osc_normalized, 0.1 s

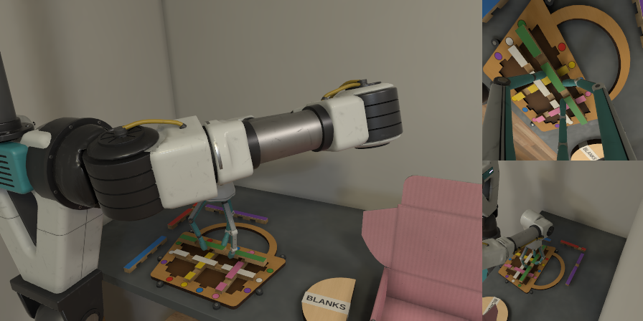R 368 -125 36, 0 1 -100, 46 -89 -1, 50, tips 0 -45 200, 5 3 199, -37 22 200. Camera -295 -553 583, 82 44 -37, 46 -89 -5

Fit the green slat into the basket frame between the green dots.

[-0.002, 0.000, -0.010, 0.000, -0.006, -0.007, 0.60, 0.000, 0.000, 0.000, 0.000, 0.000, 0.000, 0.000, 0.000, 0.000]
